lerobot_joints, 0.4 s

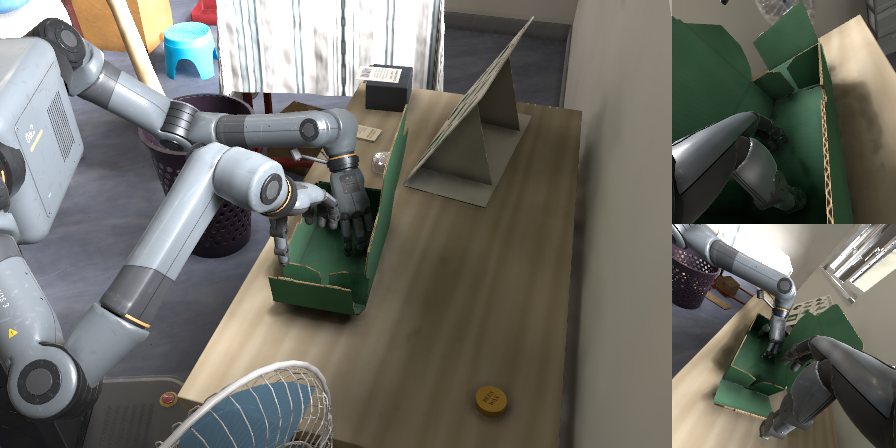R joints 31 52 -16 124 73 -81 -7, 531 -147 212, 8 0 -100, 51 86 5, 83, tips 17 -3 124, 28 96 125, 6 97 125, -17 97 121. L joints 36 19 -22 82 58 -80 -44, 616 75 18, 1 -1 -100, -27 96 -1, 71, tips 17 -2 123, 27 -89 125, 6 -89 124, -16 -90 121. Torso joints 646. Base. Camera 565 -964 926, 2 76 -64, 100 -4 -2
{"right_j1.pos": 31.0, "right_j2.pos": 52.3, "right_j3.pos": -16.1, "right_j4.pos": 124.1, "right_j5.pos": 73.3, "right_j6.pos": -80.8, "right_j7.pos": -7.1, "right_grip.pos": 87, "right_thumb_x.pos": 16.5, "right_thumb_y.pos": -3.2, "right_thumb_z.pos": 123.8, "right_index_x.pos": 28.1, "right_index_y.pos": 96.5, "right_index_z.pos": 125.1, "right_middle_x.pos": 5.6, "right_middle_y.pos": 96.9, "right_middle_z.pos": 124.8, "right_ring_x.pos": -17.1, "right_ring_y.pos": 96.7, "right_ring_z.pos": 121.1, "left_j1.pos": 35.6, "left_j2.pos": 19.0, "left_j3.pos": -21.5, "left_j4.pos": 81.7, "left_j5.pos": 57.7, "left_j6.pos": -79.5, "left_j7.pos": -44.0, "left_grip.pos": 74, "left_thumb_x.pos": 16.5, "left_thumb_y.pos": -2.1, "left_thumb_z.pos": 123.3, "left_index_x.pos": 27.5, "left_index_y.pos": -89.4, "left_index_z.pos": 124.6, "left_middle_x.pos": 5.6, "left_middle_y.pos": -89.0, "left_middle_z.pos": 123.9, "left_ring_x.pos": -16.5, "left_ring_y.pos": -90.0, "left_ring_z.pos": 120.9, "t1.pos": 646.0, "forward.pos": 0.0, "left.pos": 0.0, "turn_left.pos": 0.0}

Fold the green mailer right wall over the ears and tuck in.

{"right_j1.pos": 11.0, "right_j2.pos": 50.9, "right_j3.pos": -0.6, "right_j4.pos": 129.6, "right_j5.pos": 75.4, "right_j6.pos": -67.1, "right_j7.pos": -14.7, "right_grip.pos": 87, "right_thumb_x.pos": 16.6, "right_thumb_y.pos": -3.5, "right_thumb_z.pos": 124.0, "right_index_x.pos": 28.6, "right_index_y.pos": 96.4, "right_index_z.pos": 125.1, "right_middle_x.pos": 5.6, "right_middle_y.pos": 97.1, "right_middle_z.pos": 124.8, "right_ring_x.pos": -17.1, "right_ring_y.pos": 96.9, "right_ring_z.pos": 121.1, "left_j1.pos": 35.5, "left_j2.pos": 18.8, "left_j3.pos": -21.9, "left_j4.pos": 79.8, "left_j5.pos": 57.8, "left_j6.pos": -78.7, "left_j7.pos": -45.2, "left_grip.pos": 72, "left_thumb_x.pos": 16.6, "left_thumb_y.pos": -3.9, "left_thumb_z.pos": 123.6, "left_index_x.pos": 27.4, "left_index_y.pos": -89.8, "left_index_z.pos": 124.7, "left_middle_x.pos": 5.6, "left_middle_y.pos": -89.7, "left_middle_z.pos": 124.1, "left_ring_x.pos": -16.2, "left_ring_y.pos": -90.1, "left_ring_z.pos": 120.6, "t1.pos": 645.2, "forward.pos": 0.0, "left.pos": 0.0, "turn_left.pos": 0.0}
